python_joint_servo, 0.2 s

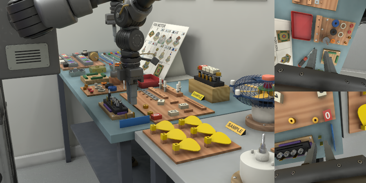R joints 108 13 -121 133 -58 -4 19, 367 -133 926, 0 0 -100, 7 -100 0, 22. L joints 134 46 -129 120 -71 22 -113, 451 349 1074, 0 0 -100, -100 0 0, 21. Torso joints 748. Base. Camera 69 -1175 1274, 28 92 -28, 95 -30 -3
right.servo_j([1.888, 0.231, -2.114, 2.322, -1.018, -0.072, 0.339])
right.gripper.move(0.022)
left.servo_j([2.333, 0.810, -2.255, 2.092, -1.246, 0.386, -1.977])
left.gripper.move(0.021)
torso.move(0.748)
base.move(0.000, 0.000, 0.000)

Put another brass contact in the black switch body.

right.servo_j([1.874, 0.230, -2.121, 2.315, -1.020, -0.087, 0.335])
left.servo_j([2.333, 0.809, -2.255, 2.093, -1.247, 0.386, -1.976])
